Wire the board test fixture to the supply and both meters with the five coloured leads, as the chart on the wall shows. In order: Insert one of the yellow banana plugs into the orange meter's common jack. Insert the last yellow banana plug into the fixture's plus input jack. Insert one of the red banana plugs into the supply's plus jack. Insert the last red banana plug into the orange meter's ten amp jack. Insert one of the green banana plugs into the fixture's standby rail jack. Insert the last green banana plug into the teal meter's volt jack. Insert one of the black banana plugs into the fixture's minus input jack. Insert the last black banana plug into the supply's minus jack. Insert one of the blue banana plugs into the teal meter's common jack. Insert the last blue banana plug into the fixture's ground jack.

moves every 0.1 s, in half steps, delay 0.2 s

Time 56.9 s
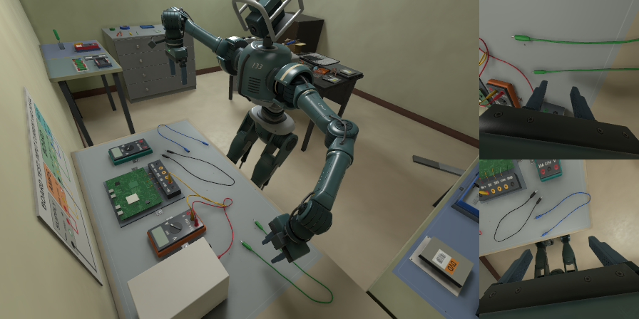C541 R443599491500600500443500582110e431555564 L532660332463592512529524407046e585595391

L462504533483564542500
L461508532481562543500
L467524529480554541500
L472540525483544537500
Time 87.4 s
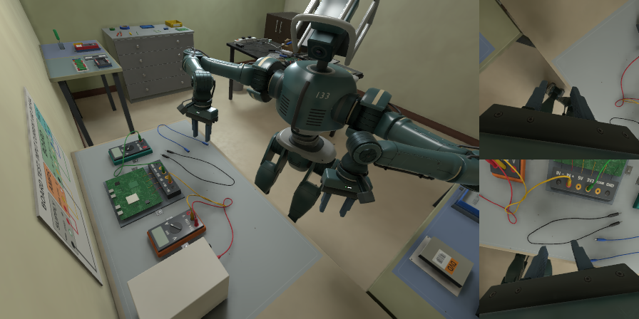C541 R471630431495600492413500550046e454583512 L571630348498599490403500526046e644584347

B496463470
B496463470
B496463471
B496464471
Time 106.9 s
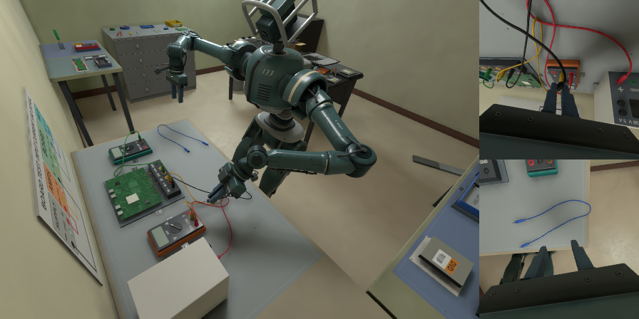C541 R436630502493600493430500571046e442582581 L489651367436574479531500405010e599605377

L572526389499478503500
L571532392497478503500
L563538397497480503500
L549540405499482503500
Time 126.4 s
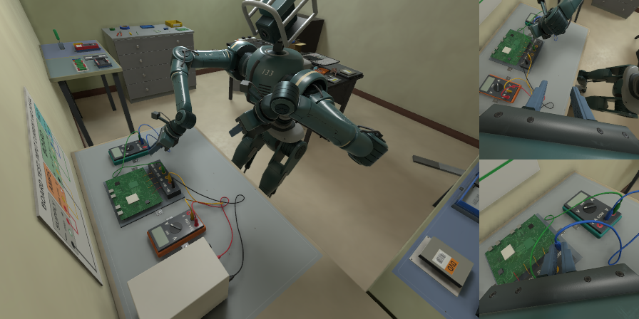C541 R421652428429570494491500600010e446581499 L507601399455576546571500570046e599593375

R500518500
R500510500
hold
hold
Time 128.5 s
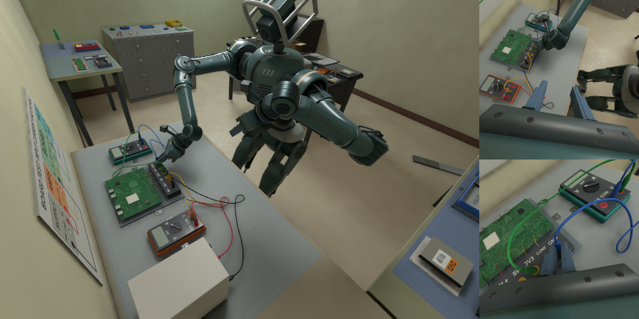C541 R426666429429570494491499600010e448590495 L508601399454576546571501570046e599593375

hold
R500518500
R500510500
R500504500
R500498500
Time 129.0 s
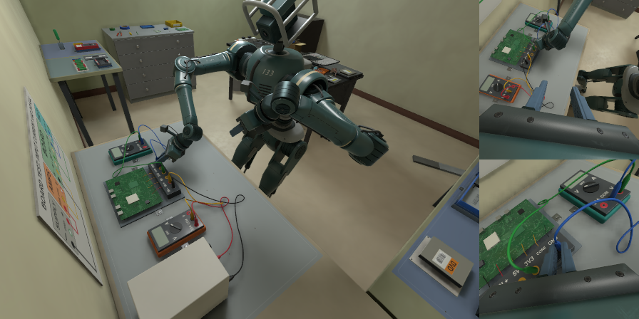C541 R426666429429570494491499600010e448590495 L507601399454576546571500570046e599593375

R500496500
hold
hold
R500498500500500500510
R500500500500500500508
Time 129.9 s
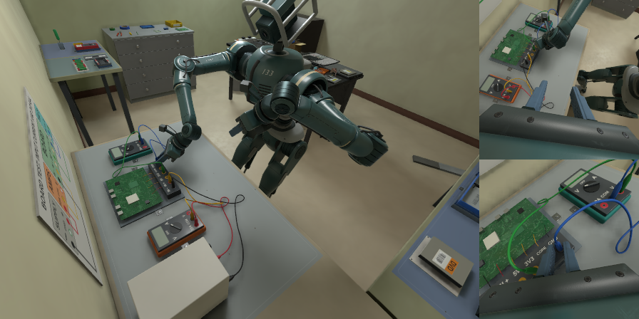C541 R426666429430571494491499600018e447589496 L507601399454576546571500570046e599593375

R520466502
R530454505501500497540
R539442510501500491540
R544436516501500487540
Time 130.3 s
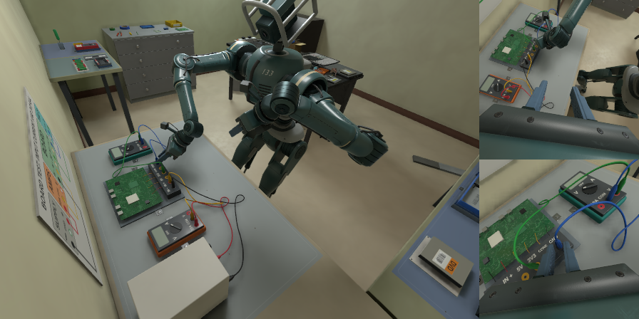C541 R428661430430571494491499600018e447586496 L507601399455576546571500570046e599593375

R546436522501500478539
R547436528503500471500
R547436530505500470500
R547438528505502470500
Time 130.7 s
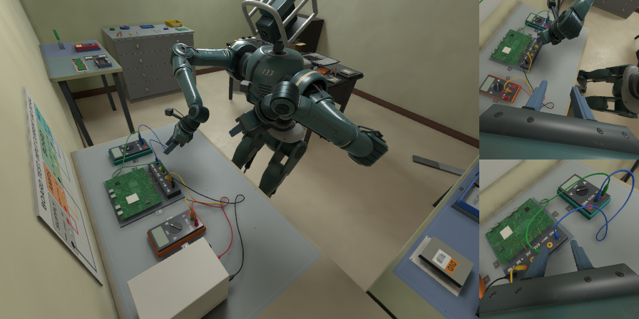C541 R438648433438578494490500600049e445577501 L507601399454576546571500570046e599593375

R544442527503502471500
R539448525504500472500
R529462518502500480500
R517476510502500488500
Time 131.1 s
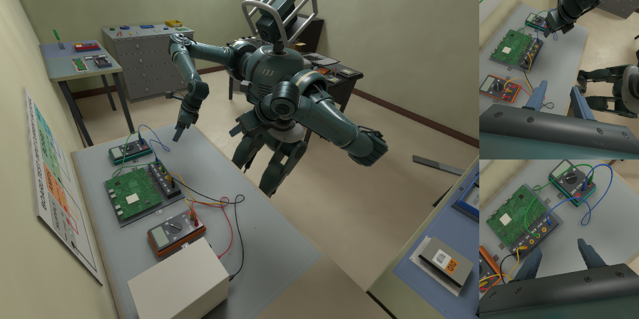C541 R448634439457590496491500600070e442570509 L507601399454576546571500570046e599593375

R509490505502500495500
hold
hold
hold
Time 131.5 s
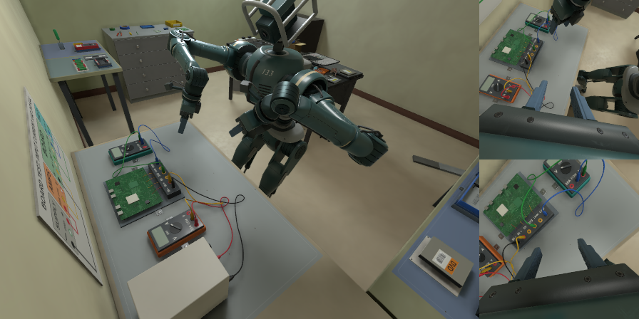C541 R452628442467594498490499600070e442568512 L507601399454576546571500570046e599593375

hold
hold
hold
hold
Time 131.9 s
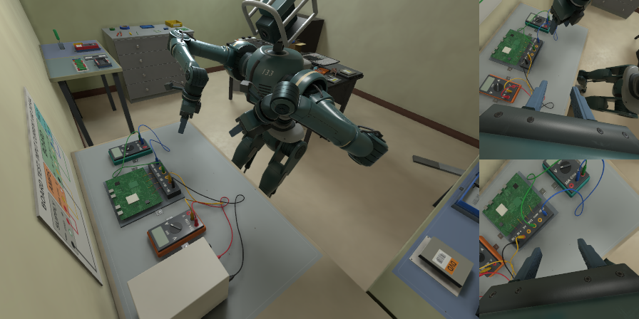C541 R452628442467594498490499600070e442568512 L507601399454576546571500570046e599593375

hold
hold
hold
hold
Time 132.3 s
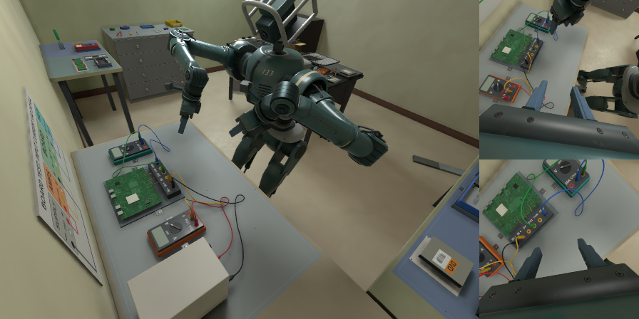C541 R452628442467594498490499600070e442568512 L507601399454576546571500570046e599593375

done
